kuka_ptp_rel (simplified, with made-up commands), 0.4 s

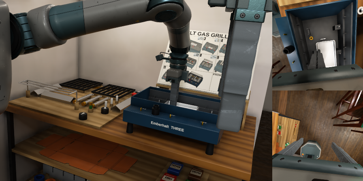R joints 117 19 -98 73 -66 98 -126, 668 -95 361, 0 0 -100, 0 -100 0, 128. L joints 110 3 115 97 72 63 80, 502 601 105, 0 0 -100, 13 99 0, 2. Torso joints 664. Base. Camera 644 -469 468, -26 92 -27, 95 29 8

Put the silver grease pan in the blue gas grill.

L: PTP_REL {A1 -2.79, A2 -0.13, A3 1.40, A4 -0.32, A5 1.93, A6 -1.68, A7 0.29}
L: GRIP(0.0)
